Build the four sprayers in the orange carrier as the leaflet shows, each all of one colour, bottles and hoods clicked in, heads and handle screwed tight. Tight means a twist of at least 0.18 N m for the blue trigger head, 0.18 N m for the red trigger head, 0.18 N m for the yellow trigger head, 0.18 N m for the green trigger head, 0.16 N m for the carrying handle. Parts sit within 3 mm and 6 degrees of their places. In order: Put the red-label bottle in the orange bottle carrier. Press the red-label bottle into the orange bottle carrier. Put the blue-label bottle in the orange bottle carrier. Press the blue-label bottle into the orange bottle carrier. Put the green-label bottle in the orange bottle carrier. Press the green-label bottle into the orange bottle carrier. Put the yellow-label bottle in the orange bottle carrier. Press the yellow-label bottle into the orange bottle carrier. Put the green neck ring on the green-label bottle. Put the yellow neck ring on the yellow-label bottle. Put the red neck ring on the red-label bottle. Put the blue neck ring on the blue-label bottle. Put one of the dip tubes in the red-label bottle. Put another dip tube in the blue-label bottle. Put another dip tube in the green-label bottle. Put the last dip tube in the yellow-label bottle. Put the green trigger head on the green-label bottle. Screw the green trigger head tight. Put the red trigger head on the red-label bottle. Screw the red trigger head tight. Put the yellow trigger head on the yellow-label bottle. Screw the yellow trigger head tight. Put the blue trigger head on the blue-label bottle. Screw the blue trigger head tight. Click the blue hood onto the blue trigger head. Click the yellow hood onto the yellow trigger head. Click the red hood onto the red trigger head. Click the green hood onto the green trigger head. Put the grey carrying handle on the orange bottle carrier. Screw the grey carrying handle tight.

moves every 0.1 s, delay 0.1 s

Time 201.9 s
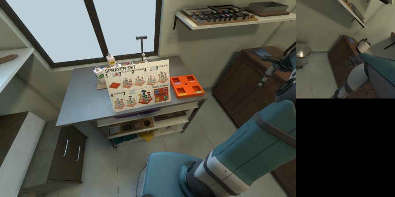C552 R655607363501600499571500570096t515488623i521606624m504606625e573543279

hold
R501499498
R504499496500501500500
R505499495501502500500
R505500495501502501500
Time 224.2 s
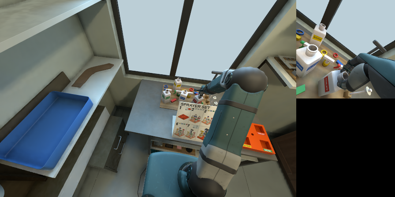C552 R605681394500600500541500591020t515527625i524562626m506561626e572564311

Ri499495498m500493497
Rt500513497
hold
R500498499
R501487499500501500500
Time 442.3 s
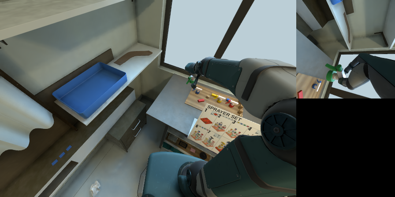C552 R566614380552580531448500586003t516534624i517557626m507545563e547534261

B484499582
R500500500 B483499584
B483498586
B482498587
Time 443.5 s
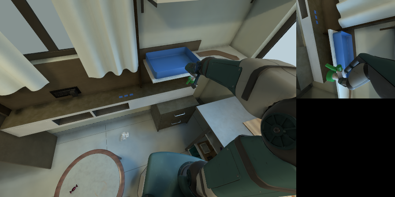C552 R566614380552580531448500586003t516534624i517557626m507545563e547534261

B487499565
R500500500 B488499560
B489499555
B490499548
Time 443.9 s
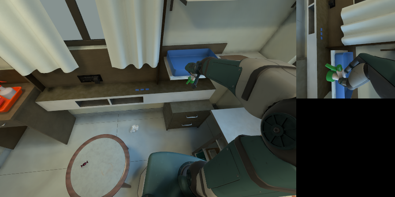C552 R566614380552580531448500586003t516534624i517557626m507545563e547534261

B492499542
R501500500 B494499534
B495499528
B496499520
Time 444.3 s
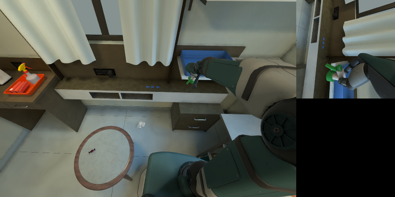C552 R567614380552580531448500586003t516534624i517557626m507545563e546534260

B497499513
R501500500
B494499502
B484499500
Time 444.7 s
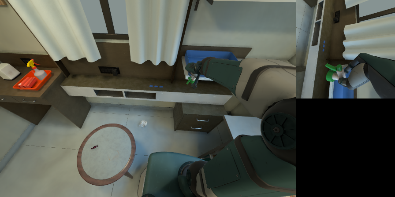C552 R567614380552580531449500586003t516534624i517557626m507545563e546534260

B471499498
B459500494
B450500493
B442500495
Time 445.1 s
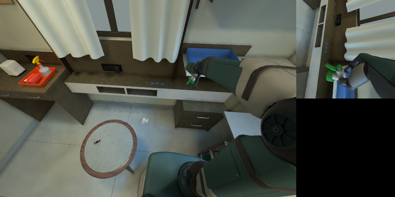C552 R567614380552580531449500586003t516534624i517557626m507545563e547534262

B437500496
B433501495
B432501496
B434501497
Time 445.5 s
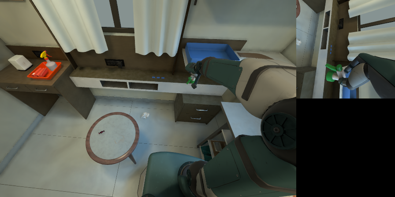C552 R567614380552580531449500586003t516534624i517557626m507545563e547534263

B438501498
B444501498
B452501500
B463501500
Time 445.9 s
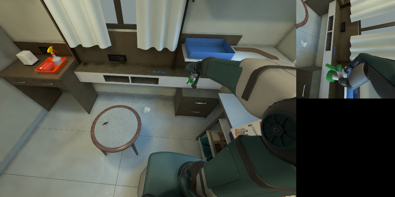C552 R567614380552580531448500586003t516534624i517557626m507545563e547534263

B475501501
B487501501
B496501500
B500501495
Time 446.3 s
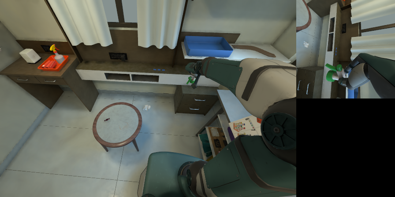C552 R567613380552579531448500586003t516534624i517557626m507545563e546534260

B501501487
B500501478
B500501469
R501500500 B500501462
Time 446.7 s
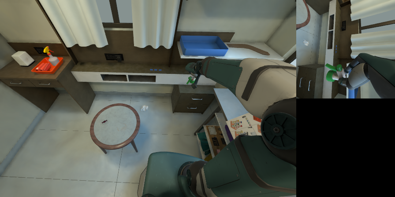C552 R567614380552580531449500586003t516534624i517557626m507545563e546534260

B500501455
B500501449
B500501442
B500501437
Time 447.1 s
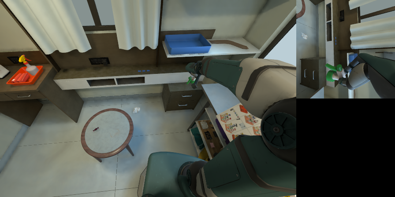C552 R567614380552580531449500586003t516534624i517557626m507545563e546534260

R501500500 B500501432
B500501427
B500501423
B501501420
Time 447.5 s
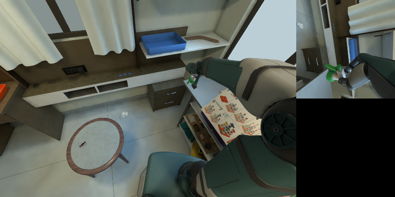C552 R567614380552579531449500586003t516534624i517557626m507545563e546534260

R501500499500501500500 B501501417
R501500500 B500501415
B500501414
R500499499500500500500 B500501414
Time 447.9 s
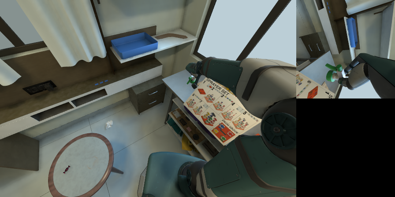C552 R567614380552580531449500586003t516534624i517557626m507545563e545534260

B501501413
B501501415
B501501416
B500501418
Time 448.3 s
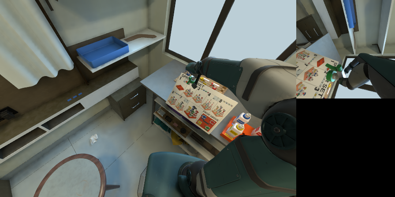C552 R567614379552580531449500586003t516534624i517557626m507545563e545534260

B501501422
B501501426
B501501430
R500500500 B501501433
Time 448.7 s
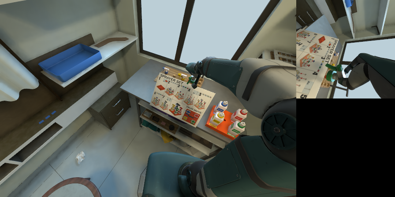C552 R567614379552580531449500586003t516534624i517557626m507545563e546534260

B501501439
B500501445
B500501453
B501501460
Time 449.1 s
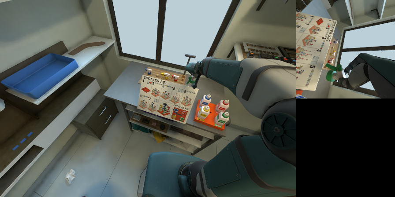C552 R567614379552580531449500586003t516534624i517557626m507545563e546534260

R500500500 B501501466
B501501472
R499500500 B501501480
B501501489
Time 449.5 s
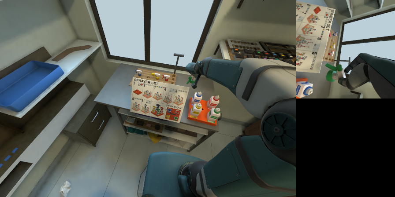C552 R567614380552580531449500586003t516534624i517557626m507545563e546534260

hold
hold
hold
R506504497500501500500 B500500500
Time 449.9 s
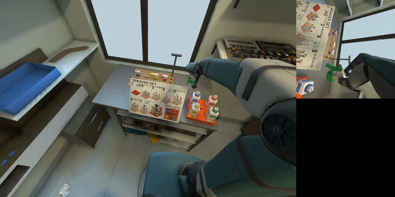C552 R567614380552580531449500586003t516534624i517557626m507545563e546534260

R514508494500503500500
R526514489500506500500
R536518485500509500500
R543519482500511500500
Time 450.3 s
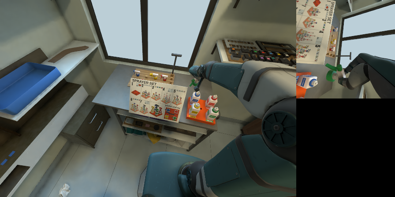C552 R574618376554580528454500589003t516534624i517557626m507545563e547534260

R545516482500511500500
R537510485500509500500
R528505488500506499500
R521502491500505499500
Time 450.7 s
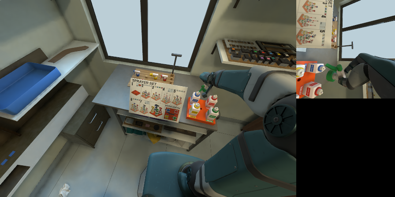C552 R590624370556580520467500594003t516534624i517557626m507545563e548534261

R519502492500505500500
R525508490499506500500
R534517486499508500500
R538528484500509500500
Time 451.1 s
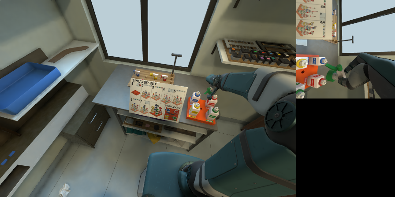C552 R599626366558580515474500597003t516534624i517557626m507545563e549535262

R537537485500509499500
R534542485500508499500
R531542487500507499500
R523536489500506500500
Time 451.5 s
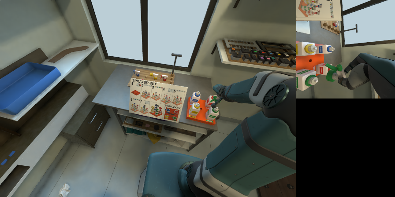C552 R614642359559580508486500599003t516534624i517557626m507545563e556537270

R515527493
R507515496
hold
R501500499500500500500
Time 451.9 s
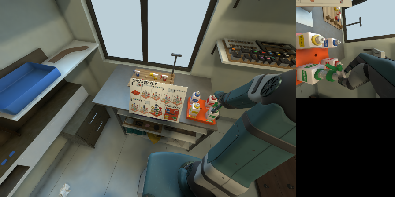C552 R619652357560580505491500600003t516534624i517557626m507545563e562540278

hold
R501501501
R502506503497500503500
R504511505493501505500
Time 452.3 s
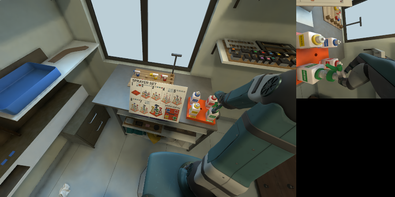C552 R619652357560580505491501600003t516534624i517557626m507545563e562540278

R504513505493501505500
R502512503495500504500
R500507500
R498504498500500500500
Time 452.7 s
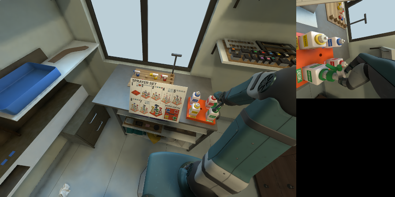C552 R620657358554584497491509599003t516534624i517557626m507545563e565542283

R497502496505500497500
R497502495508500494500
R497503495508500494500
R498504497506500496500
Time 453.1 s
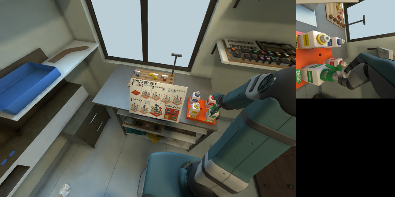C552 R619658357559581504491502600003t516534624i517557626m507545563e565542283

R499504499
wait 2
Rt502508498i501492497
Rt501500500i500499500
Rt500498500i500502500
Rt500496500i500504500
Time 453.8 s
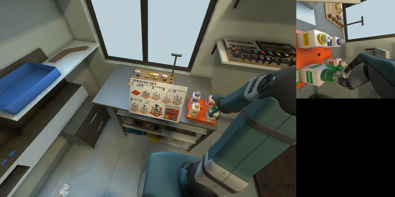C552 R619659357561579507491498600004t516532624i516558626m507545563e566542283

Rt500493500i499509499m500500502
Rm500497504
Rt500499500i499504500m500499507
Rm500500506
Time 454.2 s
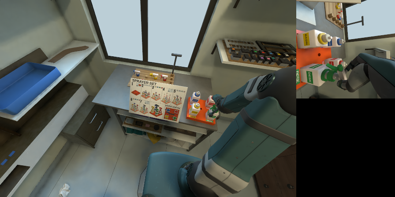C552 R619659357560579507491498600014t516526624i516566625m507543566e566543283

Rm500500502
Rm500500502
Rt499500500m499500502
hold
Rm500500502
R500494500m500500502
R500484500m500500502
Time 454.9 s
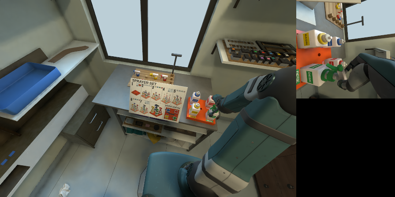C552 R619659357560579507491498600012t515528624i515566626m506543572e566543283

R500480499500501502500t500505500i500494500m500501502
R499486497501504505500
R499493495501507508500t500505500i500493500
R499497494501510511500t500504500i501493500
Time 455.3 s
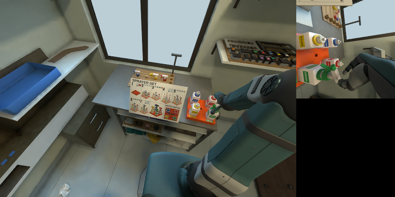C552 R619653356558581506494497600007t515531624i515562626m506544574e563540279

R499498493502512513500t500504500i501493500
R499499492502513513500t500504500i501493499
R499499492502513513500t500505500i501494499
R499499492501513513500t500505500
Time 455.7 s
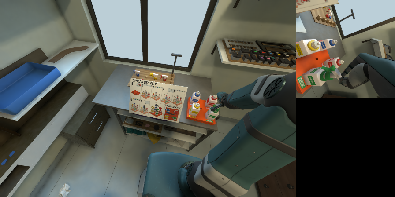C552 R618652353544590499511495599000t515536624i516554626m506544575e562539276

R499499492501513513500t500505500
R499500492501514512500t500503500
R499500492501513511500t500506498i501494498m500500499
R499500493501512510500t500505498m500500497
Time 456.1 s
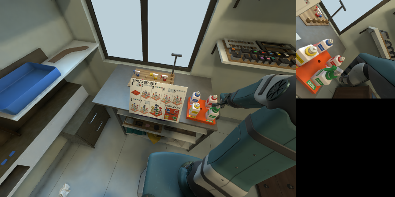C552 R616652349525597495531497595000t515540625i517552626m506544575e561538274

R499502495501509507500
R499508498m500500497
R499512500m500500497
R499514501t500504499i500496499m500500497
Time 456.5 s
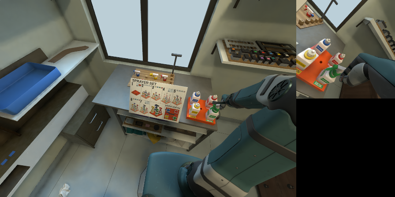C552 R615654347514599493543500590000t515540624i517551625m506544571e562538274

R499511501500499500500
R499506500
hold
R500500500500500500500i501498499
